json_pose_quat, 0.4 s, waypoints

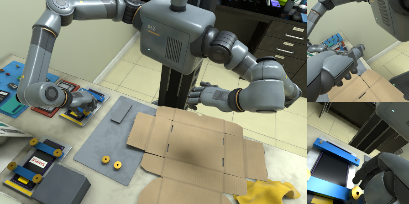R 505 -122 873, -1 2 -100, -99 15 1, 29, tips 17 24 124, 26 70 124, 6 69 124, -13 41 66. L 297 287 1003, -20 -11 -97, -12 99 -9, 0, tips 67 -95 79, 27 -81 105, 6 -85 111, -16 -79 106. Camera 755 349 1516, -55 -33 -77, -57 82 5
{"right": {"position": [0.505, -0.122, 0.873], "rotation": [0.001, -0.652, 0.758, 0.010], "gripper": 0.029, "thumb": [0.017, 0.024, 0.124], "index": [0.026, 0.070, 0.124], "middle": [0.006, 0.069, 0.124], "ring": [-0.013, 0.041, 0.066]}, "left": {"position": [0.297, 0.287, 1.003], "rotation": [0.103, 0.053, -0.992, 0.051], "gripper": 0.000, "thumb": [0.067, -0.095, 0.079], "index": [0.027, -0.081, 0.105], "middle": [0.006, -0.085, 0.111], "ring": [-0.016, -0.079, 0.106]}}

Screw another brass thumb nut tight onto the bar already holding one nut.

{"right": {"position": [0.506, -0.122, 0.872], "rotation": [-0.003, -0.832, 0.555, 0.003], "gripper": 0.021, "thumb": [0.017, 0.025, 0.124], "index": [0.025, 0.063, 0.124], "middle": [0.006, 0.064, 0.125]}, "left": {"position": [0.296, 0.287, 1.003], "index": [0.028, -0.081, 0.105], "ring": [-0.016, -0.079, 0.105]}}
